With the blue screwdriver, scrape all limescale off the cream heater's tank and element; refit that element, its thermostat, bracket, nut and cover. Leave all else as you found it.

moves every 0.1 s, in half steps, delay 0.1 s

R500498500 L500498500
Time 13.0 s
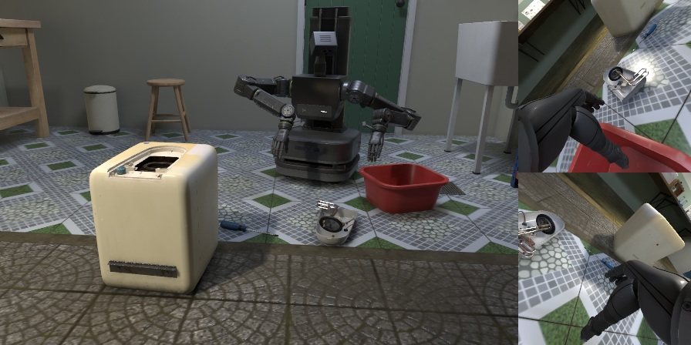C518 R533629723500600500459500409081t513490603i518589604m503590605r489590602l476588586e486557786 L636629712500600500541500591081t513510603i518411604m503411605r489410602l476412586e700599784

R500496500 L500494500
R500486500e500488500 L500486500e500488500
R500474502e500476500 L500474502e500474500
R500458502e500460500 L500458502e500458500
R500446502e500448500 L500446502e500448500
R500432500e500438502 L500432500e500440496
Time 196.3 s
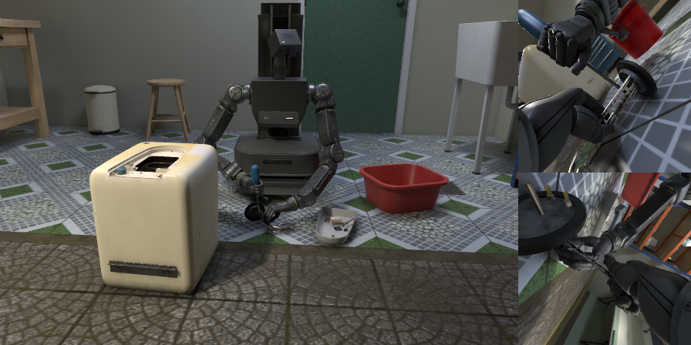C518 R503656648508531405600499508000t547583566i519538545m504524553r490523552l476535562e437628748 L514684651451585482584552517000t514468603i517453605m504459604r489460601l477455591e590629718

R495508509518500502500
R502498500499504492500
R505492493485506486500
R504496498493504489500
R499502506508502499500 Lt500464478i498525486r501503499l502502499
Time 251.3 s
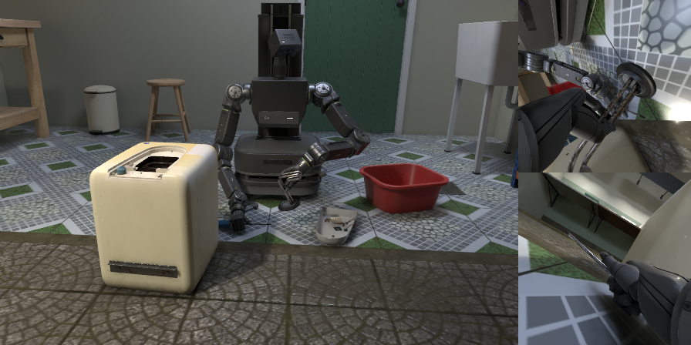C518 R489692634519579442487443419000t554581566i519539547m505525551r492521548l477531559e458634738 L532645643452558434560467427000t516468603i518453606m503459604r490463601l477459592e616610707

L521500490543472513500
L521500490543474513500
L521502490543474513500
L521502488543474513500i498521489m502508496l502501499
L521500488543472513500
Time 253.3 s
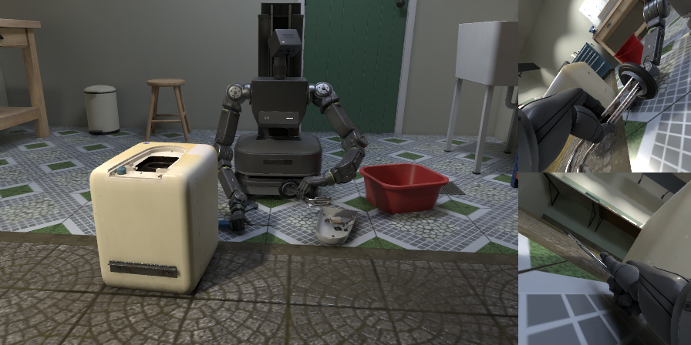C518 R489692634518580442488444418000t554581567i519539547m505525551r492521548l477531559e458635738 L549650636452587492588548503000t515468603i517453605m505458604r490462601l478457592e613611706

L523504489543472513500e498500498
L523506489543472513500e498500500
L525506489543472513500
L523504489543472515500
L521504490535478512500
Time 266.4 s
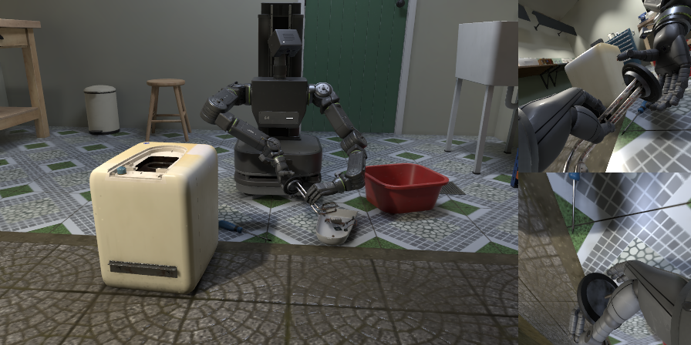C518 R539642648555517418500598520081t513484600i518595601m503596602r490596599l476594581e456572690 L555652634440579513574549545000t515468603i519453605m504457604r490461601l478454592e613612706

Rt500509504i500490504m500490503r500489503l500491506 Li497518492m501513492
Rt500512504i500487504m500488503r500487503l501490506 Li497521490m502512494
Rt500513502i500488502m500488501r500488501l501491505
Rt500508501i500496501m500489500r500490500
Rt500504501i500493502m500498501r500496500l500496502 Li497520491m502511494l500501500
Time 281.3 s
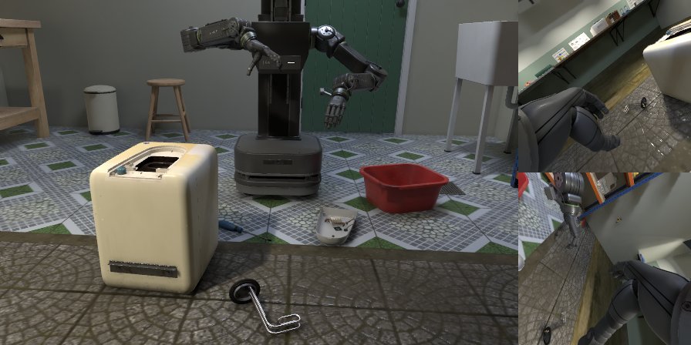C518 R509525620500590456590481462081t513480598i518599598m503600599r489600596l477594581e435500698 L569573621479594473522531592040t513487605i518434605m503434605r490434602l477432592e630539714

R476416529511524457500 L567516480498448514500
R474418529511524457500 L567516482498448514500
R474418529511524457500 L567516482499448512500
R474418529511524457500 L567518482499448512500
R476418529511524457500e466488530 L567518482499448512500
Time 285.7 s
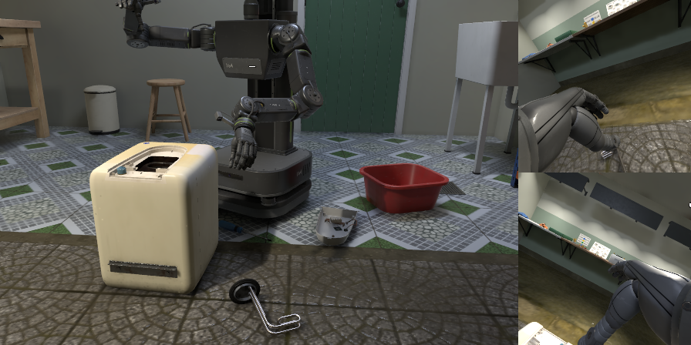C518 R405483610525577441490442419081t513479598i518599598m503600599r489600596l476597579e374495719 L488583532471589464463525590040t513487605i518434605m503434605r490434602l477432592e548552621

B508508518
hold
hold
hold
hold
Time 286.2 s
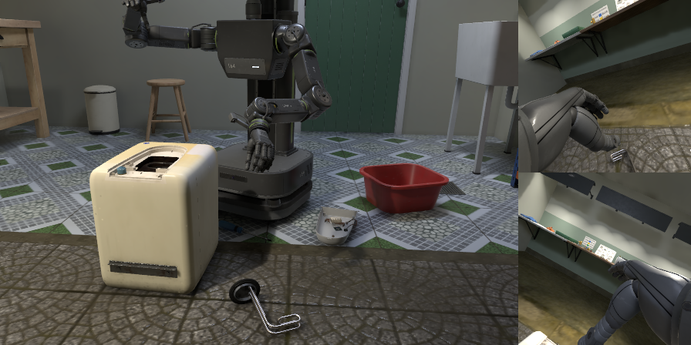C518 R412483601528577443494442419081t513479598i518599598m503600599r489600596l476597579e376495707 L499583527473589463459524588040t513487605i518434605m503434605r490434602l477432592e554552619

hold
hold
hold
R502502502 L500502500
R500508502e500510498 L500508500e498510500
R500518502e500520498 L500518502e498520500
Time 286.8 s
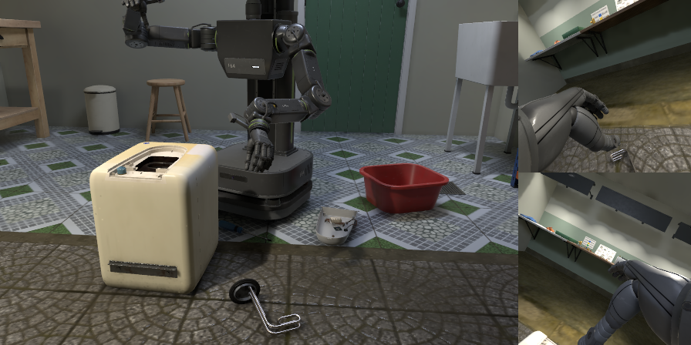C518 R412483600528577443494442419081t513479598i518599598m503600599r489600596l476597579e376495707 L499584527473589463459524588040t513487605i518434605m503434605r490434602l477432592e554552619

R500530502e500534498 L502530502e500532500
R502542500e500544498 L502540502e498542500
R502552500e500552498 L502552500e498550500
R502562500e500560500 L500562500e496558502
R500566502e500564500 L500566500e496560502
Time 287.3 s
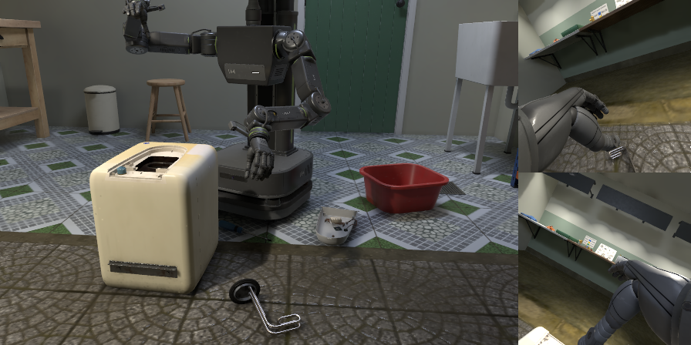C518 R412490600528577443494442419081t513479598i518599598m503600599r489600596l476597579e376501708 L499591527473589463459524588040t513487605i518434605m503434605r490434602l477432592e554558620

R500564502e500562500 L500564502e496560502
R500558502e500560500 L500558502e498558500
R502556502e500558498 L500556502e498558500
R502558502e500558498 L500556500e498558500
R502556502e500558498 L500554500e498558500
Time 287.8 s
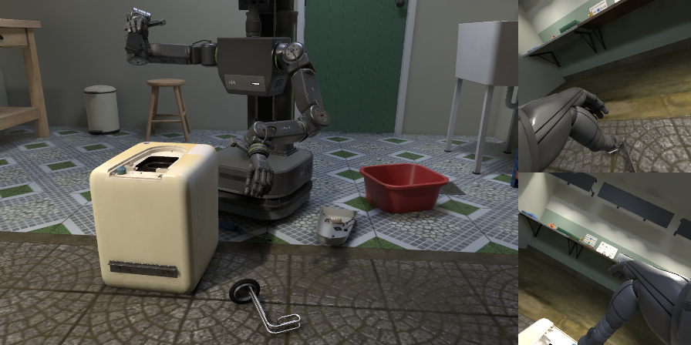C518 R412503601528577443494442419081t513479598i518599598m503600599r489600596l476597579e376513708 L499603527473589463459524588040t513487605i518434605m503434605r490434602l477432592e554570620

R500556500e500558498 L500556500e498558500
R500554500e500558498 L500554500e500558500
R500558500e500560498 L502558500e500558500
R502556502e500560498 L502556500e500558500
R502558502e500560498 L502558502e498558500
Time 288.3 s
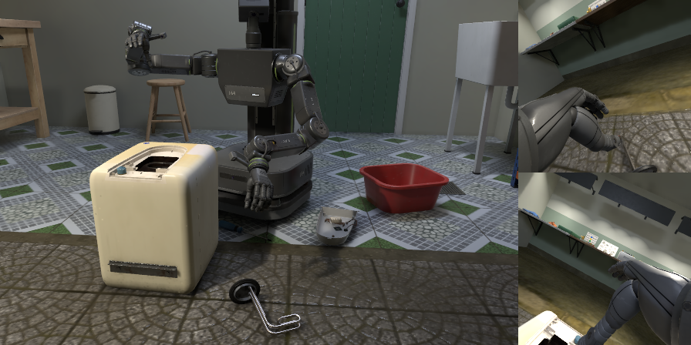C518 R412514600528577443494442419081t513479598i518599598m503600599r489600596l476597579e376524708 L499614527473589463459524588040t513487605i518434605m503434605r490434602l477432592e554581620

R502556502e500558498 L500556502e498558500
R500556502e500558498 L500554502e498558500
R500556500e500558498 L500556500e498558500
R500554500e500558498 L500554500e498558498
R502556500e500558498 L500556500e498558498
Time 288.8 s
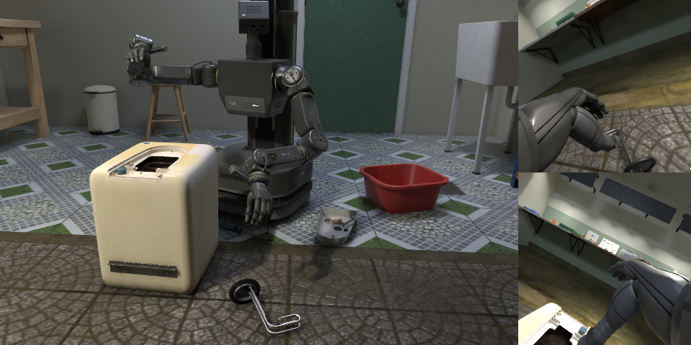C518 R412525600528577443494442419081t513479598i518599598m503600599r489600596l476597579e376535708 L499626527473589463459524588040t513487605i518434605m503434605r490434602l477432592e554592620

R502556502e500560498 L500556500e498558500
R502558502e500558500 L500556500e498558500
R500558502e500560500 L500558500e498558500
R500556502e500558500 L500556502e500558500
R500556500e500558498 L500556502e500558500
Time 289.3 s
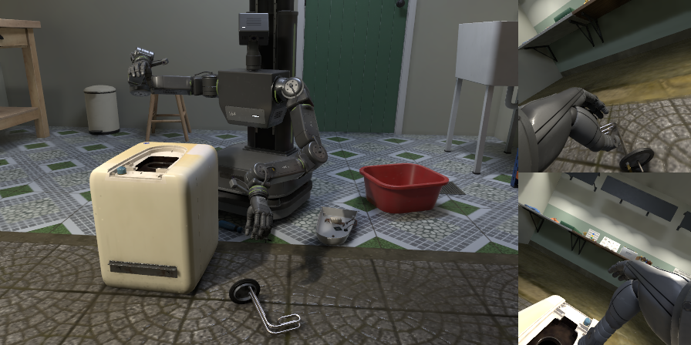C518 R412536601528577443494442419081t513479598i518599598m503600599r489600596l476597579e376546708 L499637527473589463459524588040t513487605i518434605m503434605r490434602l477432592e554603620

R500556500e500558498 L502556502e500558500
R502556500e500558498 L502556500e498558500
R502556502e500558498 L502556500e498558500
R502552502e500556498 L500552500e498556498
R500544502e500552496 L500544500e500554496
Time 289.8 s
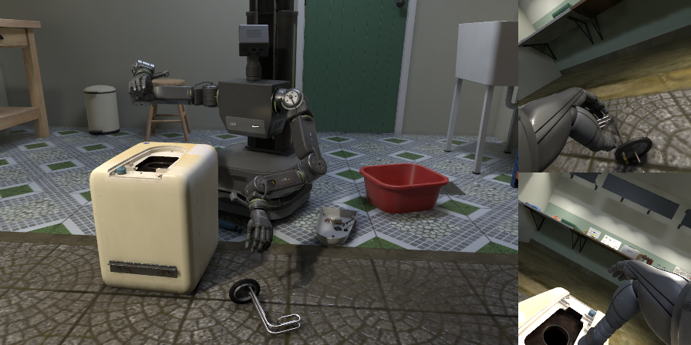C518 R412547600528577443494442419081t513479598i518599598m503600599r489600596l476597579e376558708 L499648527473589463459524588040t513487605i518434605m503434605r490434602l477432592e554614620

R500532500e500542496 L500532500e500544496
R500520500 L500520500
hold
hold
hold
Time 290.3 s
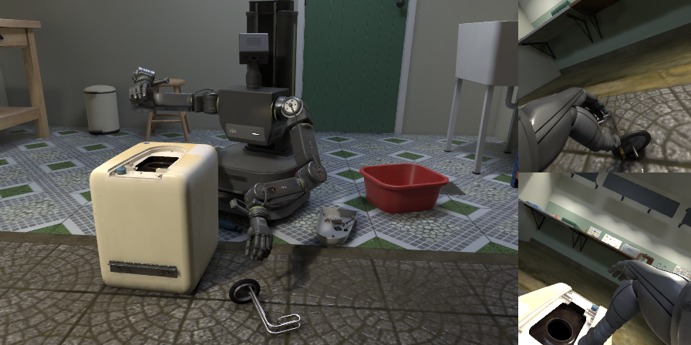C518 R412552600528577443494442419081t513479598i518599598m503600599r489600596l476597579e376565707 L499653527473589463459524588040t513487605i518434605m503434605r490434602l477432592e554622619

hold
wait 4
L496528485498498504500
L493556471497496508500
L492572469497496508500
L493568475
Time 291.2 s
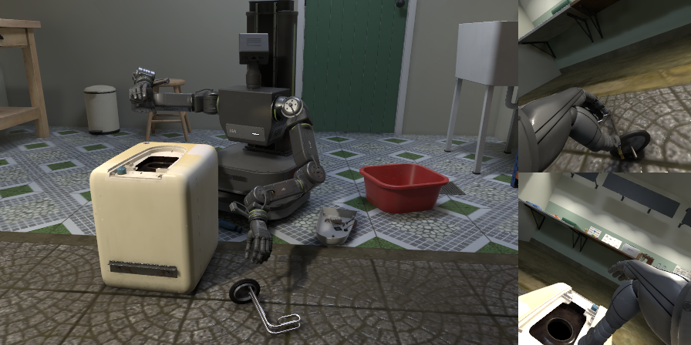C518 R412553600528577443494442419081t513479598i518599598m503600599r489600596l476597579e376565707 L499657525472588462458524587040t513487605i518434605m503434605r490434602l477432592e552622619

L495556487498498504500
L499548494
L498542500
L500538500
L500528502
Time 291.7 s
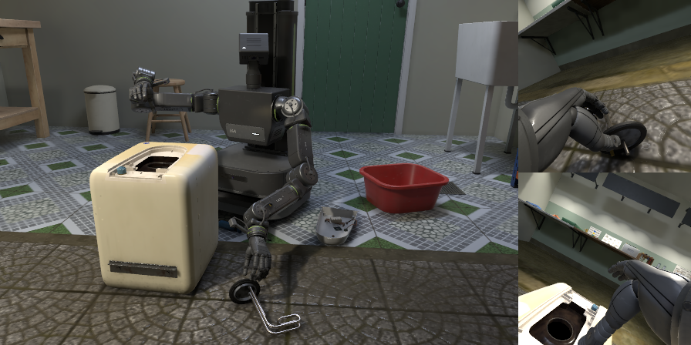C518 R412553600528577443494442419081t513479598i518599598m503600599r489600596l476597579e376565707 L498668522470587461456524587040t513487605i518434605m503434605r490434602l477432592e545624620

hold
hold
L500500500
hold
hold
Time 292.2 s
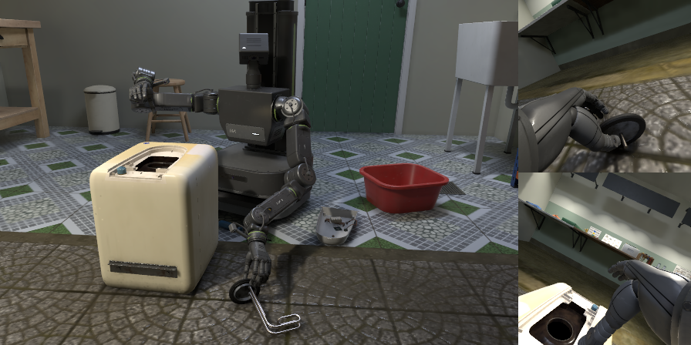C518 R412553600528577443494442419081t513479598i518599598m503600599r489600596l476597579e376565707 L498672522470587461456524587040t513487605i518434605m503434605r490434602l477432592e544624620

Lt500497500i500503500m500503500r500503500l500501500
Lt500494500i500505500m500505500r500505500l500503500
Lr500505500l500503500
Lt500495500i500505500m500505500r500505500l500503500
Lt500495499i500505500m500505500r500505500l500504500
Lt500495500m500505500r500505500
Lt499495500i500505500m500505500r500505500l500504500
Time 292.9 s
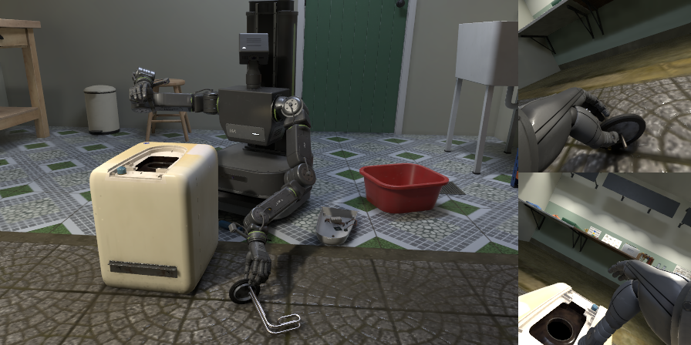C518 R412553600528577443494442419081t513479598i518599598m503600599r489600596l476597579e376565707 L498672522470587461456524587026t513480605i518441605m503441605r490440602l477436592e544624620

Li500505500m500505500r500505500l500504500
Lt500496500i500505500m500505500r500505500l500504500
Lt500495500i500505500m500505500r500505500l500505500
Lt500495500i500505500m500505500r500505500l500506500
Lt500495500i500505500m500505500r500505500l500506500
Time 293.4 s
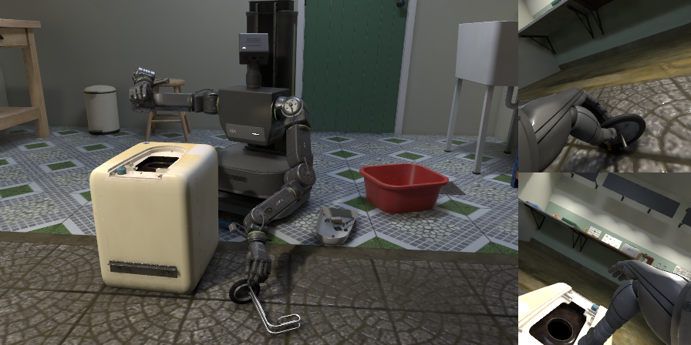C518 R412553600528577443494442419081t513479598i518599598m503600599r489600596l476597579e376565707 L498672522470587461456524587013t513474605i518448605m503449605r490448602l476442592e544624620

Lt500495500i500505500m500501500r500501500l501506500
Lt500495500i500505500m500499500l501506500
Lt500494498i500503499m500502499r500502499l500508500
Lt502483493i499509496m500506498
Lt503474487i499514493m500509496r500504498
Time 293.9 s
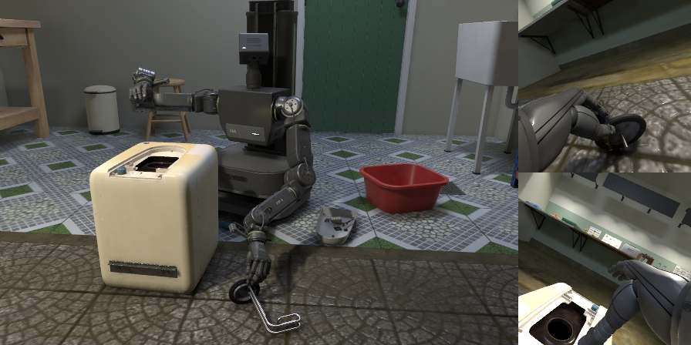C518 R412553600528577443494442419081t513479598i518599598m503600599r489600596l476597579e376565707 L498671522470587461456524587005t513469605i518452606m503450606r490450603l477452592e544624620

Lt504472485i499516492r500504498
Lt503472485m501509496l501502500
Lt503473486i499516493
hold
hold
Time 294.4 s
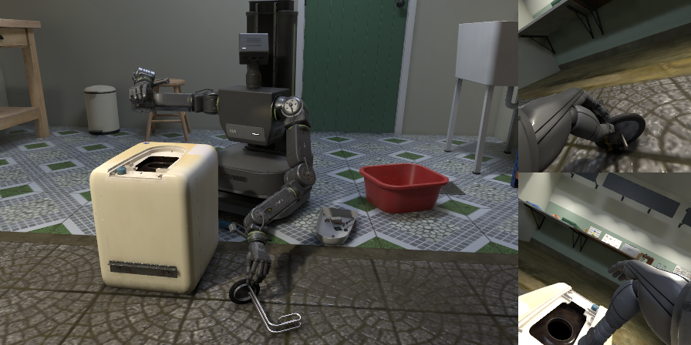C518 R412553600528577443494442419081t513479598i518599598m503600599r489600596l476597579e376565707 L498672522470587461456524587002t513467604i519453605m503452605r489451602l477457592e544624620

hold
hold
Li494516492
hold
L500496498
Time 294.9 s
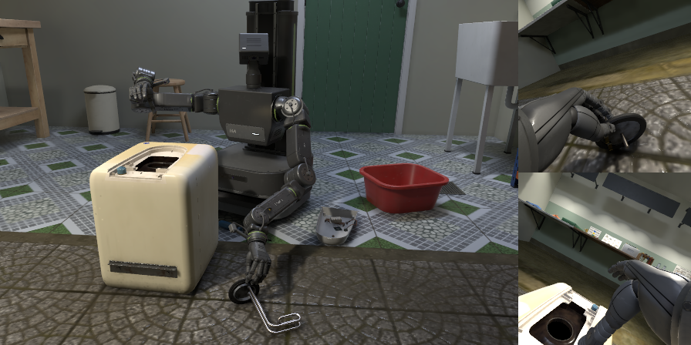C518 R412553600528577443494442419081t513479598i518599598m503600599r489600596l476597579e376565707 L498672522470587461456524587002t514467604i519453605m504452605r489451602l477457592e544624620

hold
hold
hold
hold
hold
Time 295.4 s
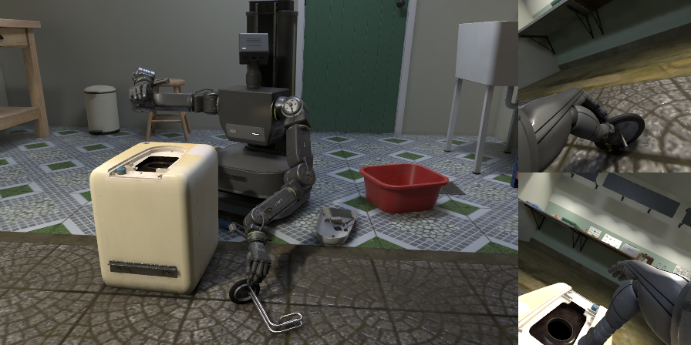C518 R412553600528577443494442419081t513479598i518599598m503600599r489600596l476597579e376565707 L498672522470587461456524587002t513467604i516453605m504453605r489452602l477457592e544624620

hold
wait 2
L505498513
L509496525500498500500
L514496538
L517496546500496500500
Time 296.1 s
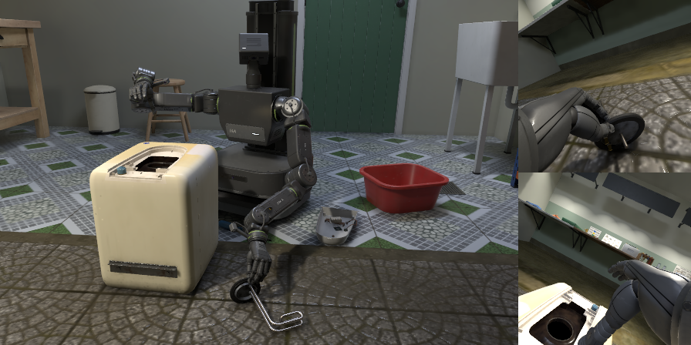C518 R412553600528577443494442419081t513479598i518599598m503600599r489600596l476597579e376565707 L498672524470587461456524586002t513467604i516453605m504452605r489452602l477457592e545625621

L520496555500494500500e549520530
L521496561
L523498565500494500500
L522498567500494502500
L524496567500494500500
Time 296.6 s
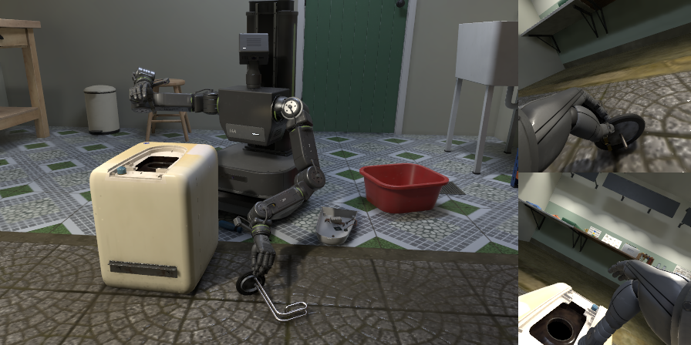C518 R412553600528577443494442419081t513479598i518599598m503600599r489600596l476597579e376565707 L502671535472587460453524585002t512467604i516453605m504452605r489451602l477457592e554629627

L524496567500494500500
L524496567500494500500
L524498569500492500500e544512537
L524498569500492500500
L524498569500492500500
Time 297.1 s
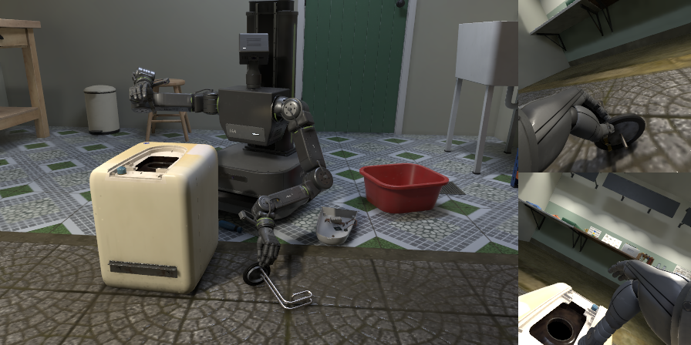C518 R412553600528577443494442419081t513479598i518599598m503600599r489600596l476597579e376565707 L507671548473587459449524583002t512467604i516453605m504452605r489451602l477457592e563632635

L524496569
L524496567500494500500
L524496567500494500500
L523496565500494500500
L517496548500494500500
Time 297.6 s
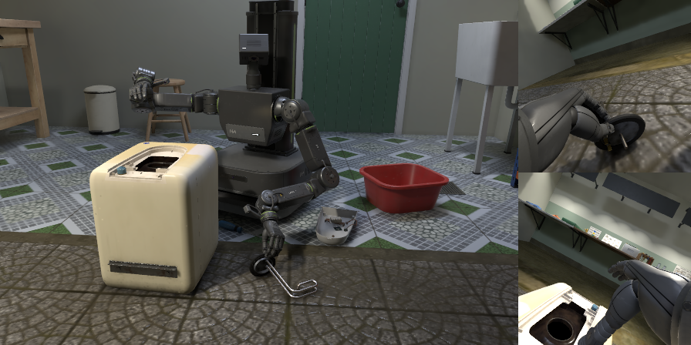C518 R412553600528577443494442419081t513479598i518599598m503600599r489600596l476597579e376565707 L512671561475587458446524581002t512467604i516453605m504452605r489451602l477457592e571634643

hold
Lt503473486m500509495r501502500
hold
hold
hold
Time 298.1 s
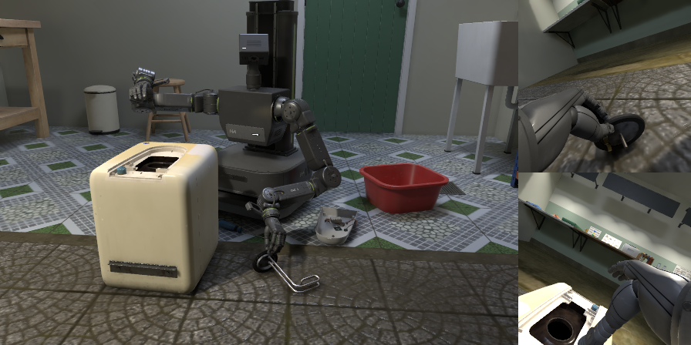C518 R412553600528577443494442419081t513479598i518599598m503600599r489600596l476597579e376565707 L513671566476587457445524580002t512467604i516453605m503453605r490451602l477457592e573634646

Lm501509496r500503499
hold
L500500500
hold
hold
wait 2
